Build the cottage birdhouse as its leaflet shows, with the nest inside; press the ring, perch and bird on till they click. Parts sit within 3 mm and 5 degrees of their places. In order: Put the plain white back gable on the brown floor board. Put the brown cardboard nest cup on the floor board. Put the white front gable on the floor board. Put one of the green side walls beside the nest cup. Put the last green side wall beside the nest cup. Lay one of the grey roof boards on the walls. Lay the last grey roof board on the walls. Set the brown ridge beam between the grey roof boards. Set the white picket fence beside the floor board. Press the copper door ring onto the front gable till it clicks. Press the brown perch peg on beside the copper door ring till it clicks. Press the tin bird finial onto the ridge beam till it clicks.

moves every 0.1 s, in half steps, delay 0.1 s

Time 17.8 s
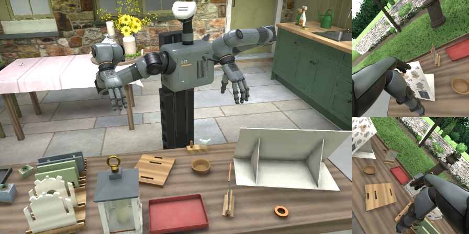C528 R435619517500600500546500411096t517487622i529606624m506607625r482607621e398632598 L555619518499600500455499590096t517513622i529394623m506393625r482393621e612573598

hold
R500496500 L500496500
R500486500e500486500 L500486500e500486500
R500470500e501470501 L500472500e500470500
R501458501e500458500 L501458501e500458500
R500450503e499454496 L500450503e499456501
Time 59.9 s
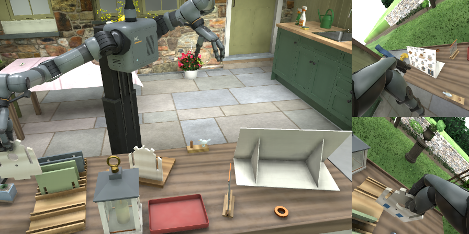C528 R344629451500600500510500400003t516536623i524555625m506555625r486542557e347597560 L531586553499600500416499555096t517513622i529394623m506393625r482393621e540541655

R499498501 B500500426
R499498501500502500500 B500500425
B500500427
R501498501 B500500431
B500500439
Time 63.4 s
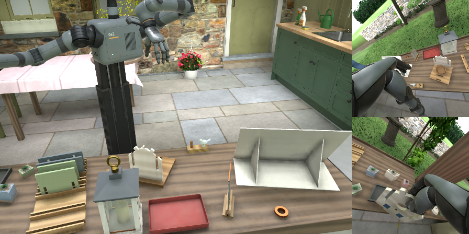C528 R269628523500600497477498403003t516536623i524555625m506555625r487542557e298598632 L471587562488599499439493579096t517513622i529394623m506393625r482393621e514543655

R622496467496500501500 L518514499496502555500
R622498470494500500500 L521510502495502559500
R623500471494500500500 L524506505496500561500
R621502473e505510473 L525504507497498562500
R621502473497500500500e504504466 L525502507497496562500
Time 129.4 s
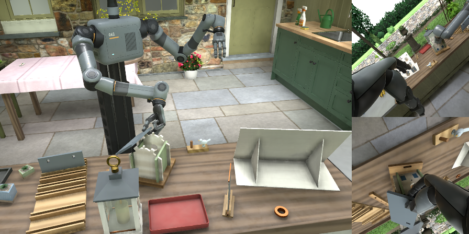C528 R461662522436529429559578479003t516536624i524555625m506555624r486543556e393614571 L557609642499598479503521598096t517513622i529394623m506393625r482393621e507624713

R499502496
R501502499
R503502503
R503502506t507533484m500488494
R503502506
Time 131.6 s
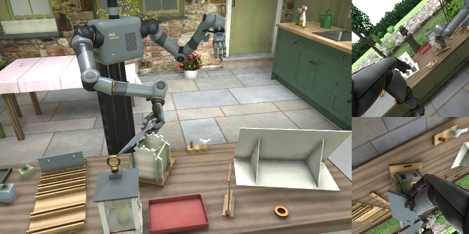C528 R460660522437530429560578479003t517536624i524555625m506555624r486543556e391614570 L557609642499598479503521598096t517513622i529394623m506393625r482393621e507624713

hold
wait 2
R501502499504498507500
R500506497508496512500
R501506499509496510500
R501504499508496509500
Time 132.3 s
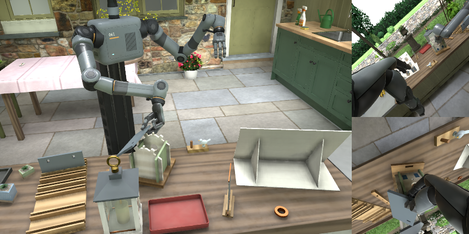C528 R460660522436529429556581483003t517536624i524555625m506555624r486543556e392613570 L557609642499598479503521598096t517513622i529394623m506393625r482393621e507624713

hold
hold
Rt505533484
hold
hold
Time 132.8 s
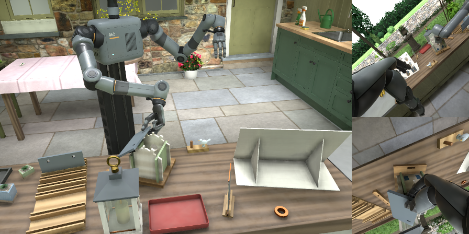C528 R460661522436529429553584487003t517536624i524555625m506555624r486543556e393613570 L557609641499598479503521598096t517513622i529394623m506393625r482393621e507624713

R501502499
R503504497
hold
R501502499
R503504500
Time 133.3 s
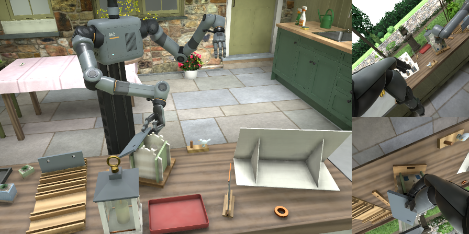C528 R460662522436529429553584487003t517536624i524555625m506555624r486543556e394613571 L557609641499598479503521598096t517513622i529394623m506393625r482393621e507624713

R503504500
hold
hold
hold
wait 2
R503506500
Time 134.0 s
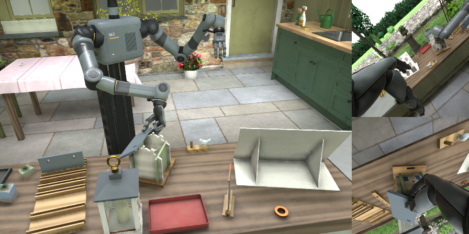C528 R461662522436529429553584487003t517536624i524555625m506555624r486543556e394613571 L557609642499598479503521598096t517513622i529394623m506393625r482393621e507624713

R507510499
R509512498
R507510499
hold
Rt504526489i499484493m500491495
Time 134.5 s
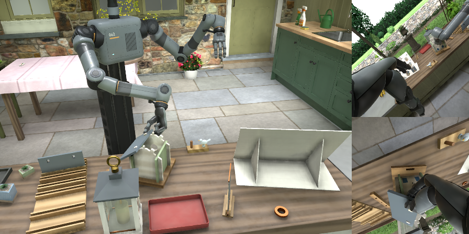C528 R462665521436529429553584486003t517536624i524555625m506555624r486543556e397613572 L557609642499598479503521598096t517513622i529394623m506393625r482393621e507624713

R500500500t501509497i500494498m500497498
Rt500499500i500501500m500501500
Rt500499500
Rt500499500i500502500m500502500
R500500500t500499500i500503500m500503500
Rt500496499i501507500m500506500r500499502
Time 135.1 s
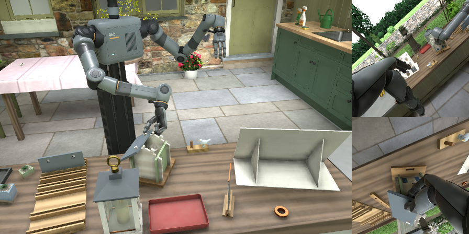C528 R462665521436529429553584487008t516533624i524557625m506557624r486543556e397613572 L557609642499598479503521598096t517513622i529394623m506393625r482393621e507624713

Rt500493499i501509500m500508500r500499505
Rt500495500r500499505
Rt500498500r500499505
R500498503r500499505
R505498520r500499504
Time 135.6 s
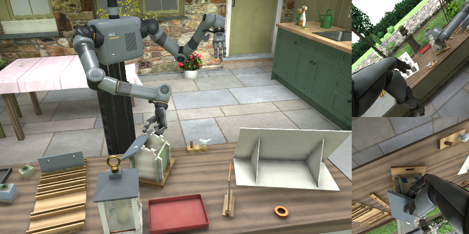C528 R463665521436529429553584487023t516527624i525566625m506565624r487542562e397613572 L557609642499598479503521598096t517513622i529394623m506393625r482393621e507624713

R508494539r500499503
R509476549
R502460547501502499500t500497500i500502499m500503500
R477460537505510490500t500496500i500503499m500505500e467500487
R446470527509520478500i500503500
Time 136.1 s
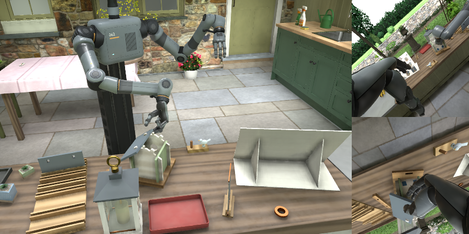C528 R464660531437530429554583487024t516527623i525567625m506566624r487540566e396614573 L557609642499598479503521598096t517513622i529394623m506393625r482393621e507624713

R414484516513530467500
R391500508517538460500
R381506503519540456500
R381508501518540454500
R384508498516542455500
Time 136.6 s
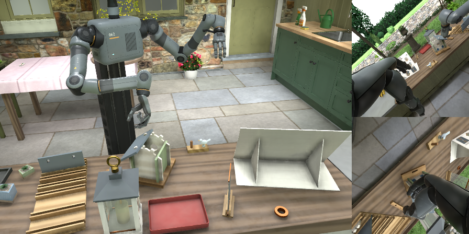C528 R441657536435559453573565480031t516523623i526570625m506570624r487540566e368620572 L557609641499598479503521598096t517513622i529394623m506393625r482393621e507624713

R386506494517542457500
R387506487517540457500
R388508481517540457500
R388510475517540457500
R388510470516540455500e428506590
